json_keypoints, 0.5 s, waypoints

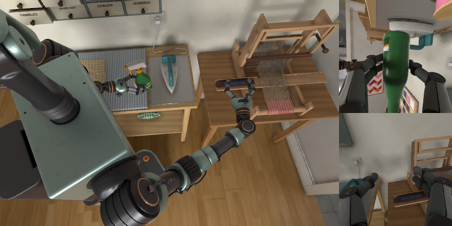R 694 -26 1105, 58 81 0, 81 -58 -5, 76, tips 0 -47 146, 12 46 147, -12 46 147. L 333 289 1013, 93 -19 -33, 20 98 1, 45, tips 0 32 145, 12 -30 146, -12 -30 146. Camera 150 -283 1866, 22 36 -91, 84 -55 -2
{"right": {"points": [623.4, -123.1, 1104.5, 654.8, 2.1, 1107.1, 732.3, -53.7, 1102.1], "thumb": [0.0, -47.2, 145.7], "index": [11.5, 45.6, 146.6], "middle": [-11.5, 45.6, 146.6]}, "left": {"points": [221.6, 311.3, 1051.9, 339.3, 320.5, 1013.1, 326.3, 257.3, 1012.3], "thumb": [0.0, 31.7, 145.2], "index": [11.5, -30.0, 146.4], "middle": [-11.5, -29.9, 146.4]}}

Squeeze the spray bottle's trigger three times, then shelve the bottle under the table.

{"right": {"points": [623.7, -123.4, 1104.3, 655.0, 2.0, 1106.9, 732.7, -54.0, 1101.9], "thumb": [0.0, -47.5, 145.9], "index": [11.5, 45.9, 146.6], "middle": [-11.5, 45.9, 146.6]}, "left": {"points": [228.2, 276.4, 1051.7, 341.5, 260.7, 1007.7, 324.0, 213.8, 1007.8], "thumb": [0.0, 7.1, 137.4], "index": [11.5, -11.0, 141.4], "middle": [-11.5, -10.8, 141.4]}}
